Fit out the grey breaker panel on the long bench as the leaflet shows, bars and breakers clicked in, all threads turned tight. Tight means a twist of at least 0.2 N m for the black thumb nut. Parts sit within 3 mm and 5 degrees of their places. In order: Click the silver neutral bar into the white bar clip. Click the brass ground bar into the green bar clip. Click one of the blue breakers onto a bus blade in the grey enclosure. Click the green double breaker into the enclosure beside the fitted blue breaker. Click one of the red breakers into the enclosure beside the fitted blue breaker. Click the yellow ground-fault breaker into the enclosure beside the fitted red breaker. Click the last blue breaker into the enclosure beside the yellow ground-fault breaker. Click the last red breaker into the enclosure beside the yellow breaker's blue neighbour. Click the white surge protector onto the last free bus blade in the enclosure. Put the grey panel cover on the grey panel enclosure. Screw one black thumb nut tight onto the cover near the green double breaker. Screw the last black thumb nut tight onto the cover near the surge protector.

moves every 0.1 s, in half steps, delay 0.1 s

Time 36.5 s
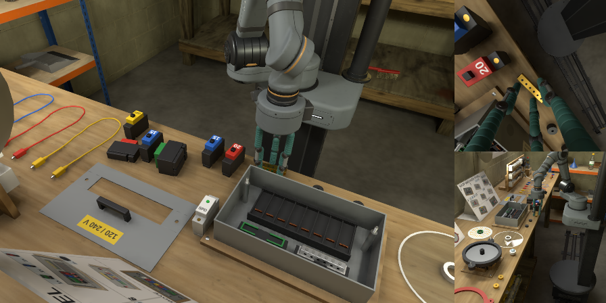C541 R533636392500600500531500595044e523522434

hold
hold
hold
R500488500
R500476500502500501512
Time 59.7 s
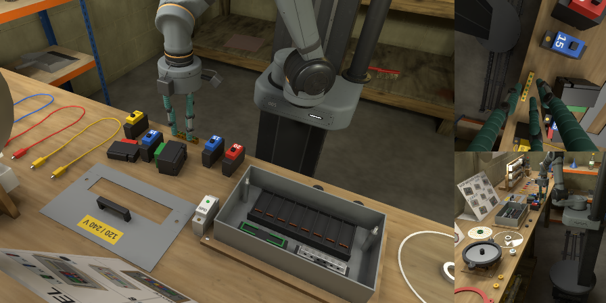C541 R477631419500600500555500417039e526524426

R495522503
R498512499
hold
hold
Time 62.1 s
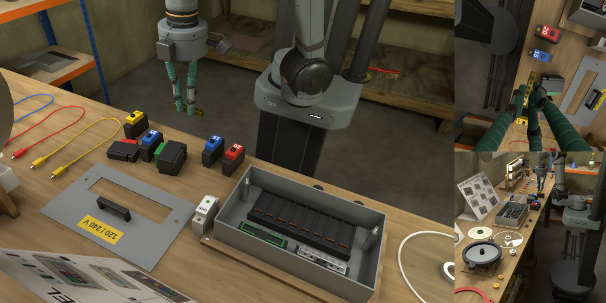C541 R484606407500600500554500416020e539520424

R556500401498498499500
R556500403
R554500403
R554498401
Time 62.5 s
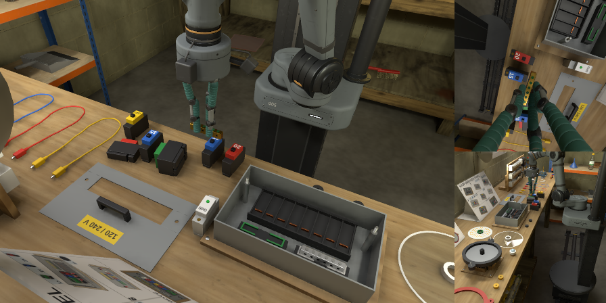C541 R494606388500600500554500416020e543520420

R556498401
R556500403
R556500403
R554500403
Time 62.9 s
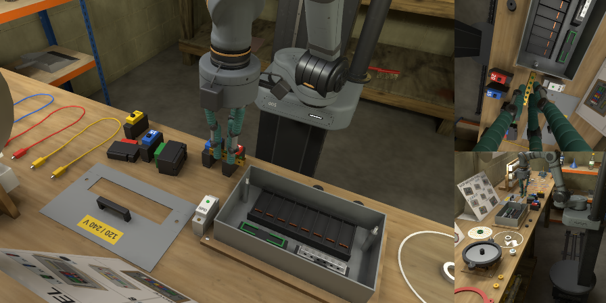C541 R506606367500600501554501416020e545522412

R554500403
R554502403
R553512407
R539546428
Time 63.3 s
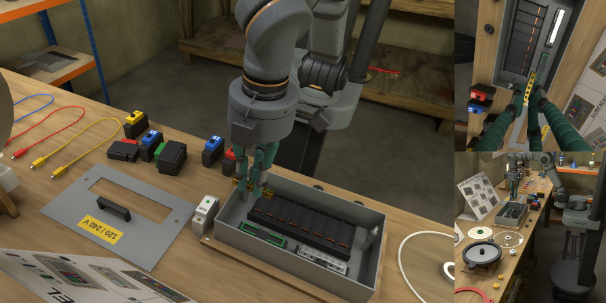C541 R518606346500600501554501416020e546527399

R523576454
R508578479e508526477
R502560494
R498532501
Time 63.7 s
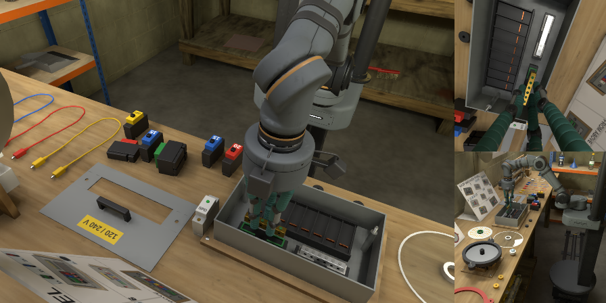C541 R523621337500600500554500416020e548534390

hold
hold
R500498500500498500500
hold
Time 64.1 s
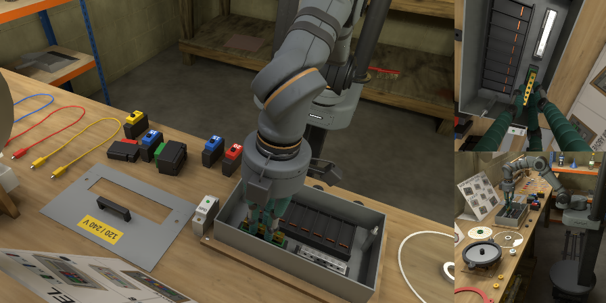C541 R523624338500600500554500416020e548535389

hold
R498502501
R498504501
R500506500
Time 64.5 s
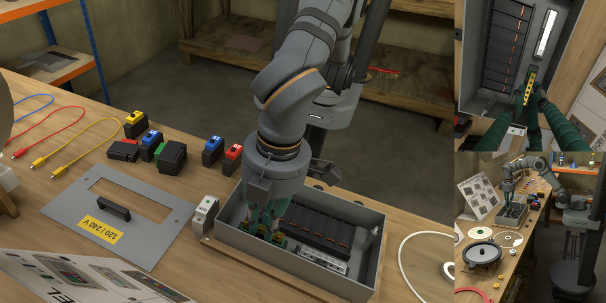C541 R523624338500600500555500416020e548535389

R500508500
R500508500
R500506500
R500506500
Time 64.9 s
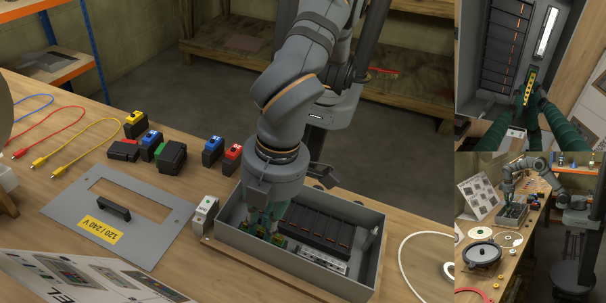C541 R523626338500600500555500417020e548535389

R500508500
hold
hold
R500510500
R500514500
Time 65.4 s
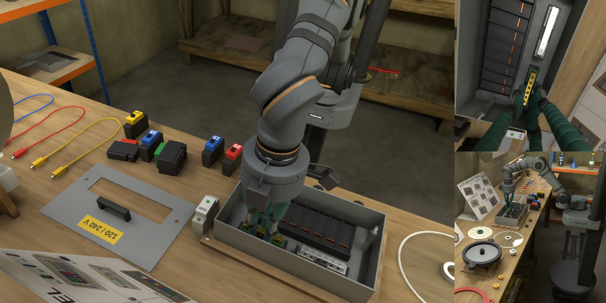C541 R523626338500600500555500417020e548536389

R500518500
R500524500
R500528500
R498528499
